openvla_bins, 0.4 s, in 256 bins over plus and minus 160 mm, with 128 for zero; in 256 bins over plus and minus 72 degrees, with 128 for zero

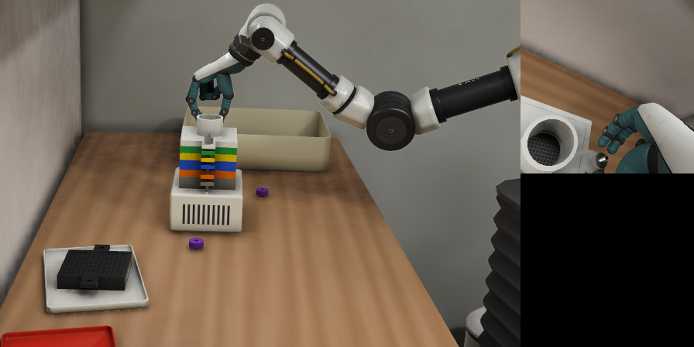R -103 -118 1784, -5 95 30, -97 -12 23, 27, tips 15 26 124, 23 68 125, 6 68 125, -10 40 66, -22 39 60. Base. Camera 623, 5 -95 -30

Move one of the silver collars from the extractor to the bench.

128 129 129 128 128 128 56 128 132 128 128 124 128 128 124 128 128 128 128 128 128 128 128 128 128
